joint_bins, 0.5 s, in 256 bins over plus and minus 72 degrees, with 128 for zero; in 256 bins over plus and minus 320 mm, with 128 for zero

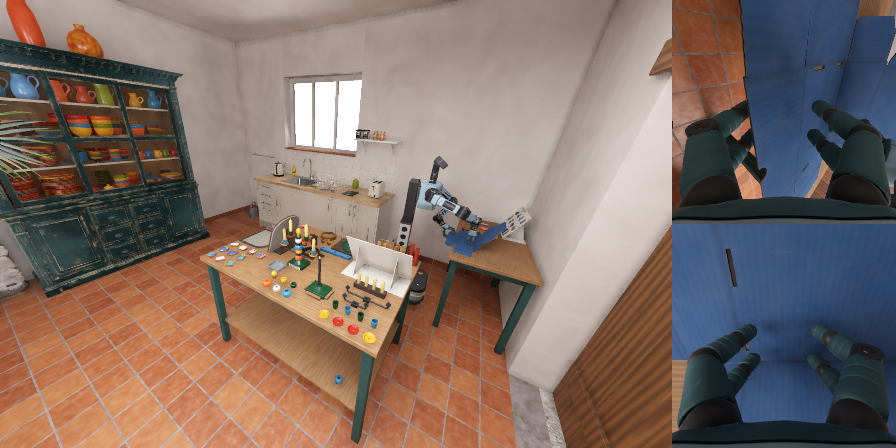R joints 76 24 -105 83 -102 69 161, 474 -81 31, 0 -1 -100, 12 99 -1, 56, tips 18 -36 131, 19 36 131, -19 36 131, -19 -36 131. L joints 55 25 -125 120 -11 -91 -65, 330 51 11, 74 -9 -67, 66 -9 74, 57, tips 19 37 131, 19 -36 131, -19 -36 131, -19 36 131. Torso joints 751. Base. Camera 71 -2264 958, -36 84 -40, 91 41 5

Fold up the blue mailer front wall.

126 126 128 124 128 127 126 128 128 128 128 128 128 128 128 128 128 128 128 128 141 136 147 141 169 136 110 130 128 128 128 128 128 128 128 128 128 128 128 128 128 128 128 128
